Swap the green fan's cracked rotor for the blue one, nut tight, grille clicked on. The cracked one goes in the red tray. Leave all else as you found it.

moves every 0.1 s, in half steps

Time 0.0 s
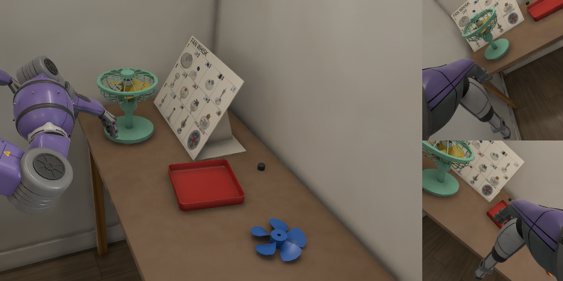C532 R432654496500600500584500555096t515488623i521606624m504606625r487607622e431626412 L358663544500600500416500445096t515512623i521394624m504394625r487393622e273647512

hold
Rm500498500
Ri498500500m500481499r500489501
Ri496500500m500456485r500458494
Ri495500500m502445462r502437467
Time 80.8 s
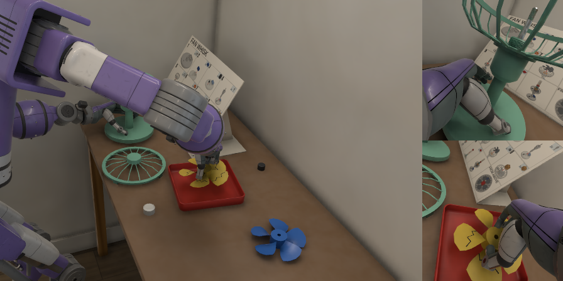C532 R509690511500600500529500596023t517520607i517572607m506545562r490543556e491596430 L445694583586549490478519404096t518507623i521394624m504394625r487393622e341662520

R512534506
R510538506
R504534501
R502528500 Lr498502501
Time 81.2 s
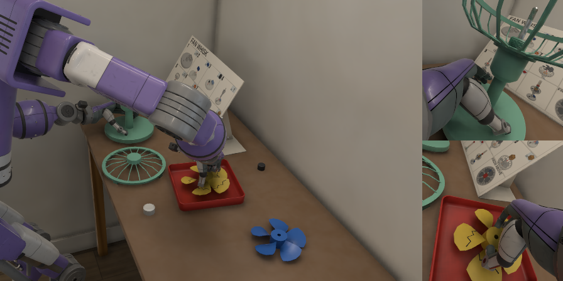C532 R511698512500600500529500596023t517520607i517572607m506545562r490543556e492599435 L445694583586549490478519404096t518507623i521394624m504394625r488393622e341662520

R500522500
R500512502
hold
hold
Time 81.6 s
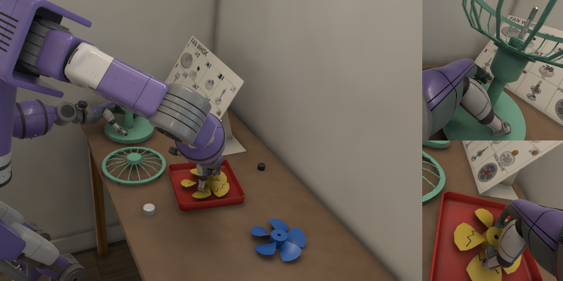C532 R510700512500600500529500596023t517520607i517572607m506545562r490543556e493601436 L445694583586549490478519404096t518507623i521394624m504394625r488393622e341662520

hold
hold
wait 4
Rt500503499i500497499
Rt500501500i500499500
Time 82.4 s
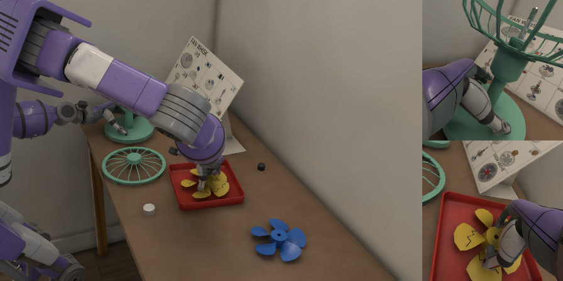C532 R510700512500600500529500596023t517520607i517572607m506545562r490543556e493601436 L445694583586549490478519404096t518507623i521394624m504394625r488393622e341662520

Rt500499500i500501500
Rt500498500i500501500 Lr498502500
Rt499497500i500502500
Rt499497500i500502500 Lr497502500
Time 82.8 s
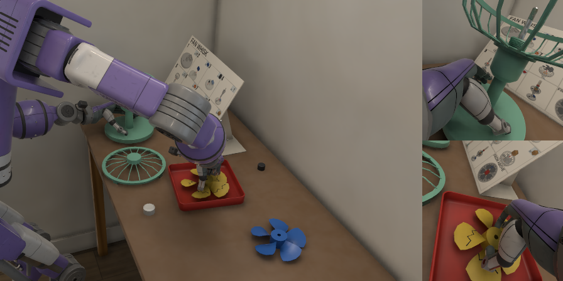C532 R510700512500600500529500596026t517518607i517574608m506545562r490543556e493601436 L445694583586549490478519404096t518507623i521394624m504394625r488393621e341662520

Rt499495501i499505501m500499503r500499502
Rm500499506r500498506
Rt500498501r500497507
Rm500500506r500498506
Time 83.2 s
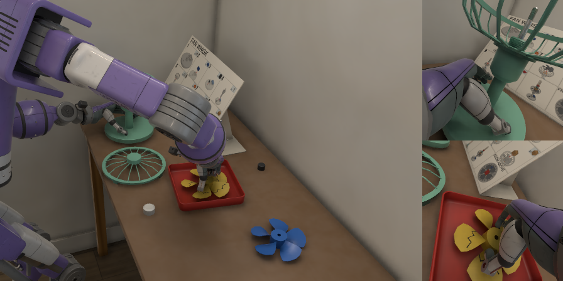C532 R510700512500600500529500596032t516514608i516579609m506544567r490541561e493601436 L445694583586549490478519404096t518507623i521394624m504394625r487393621e341662520

Rm500500506r500500504
Rm500500505r500500503
R500494500
R500474500 Lr498502501
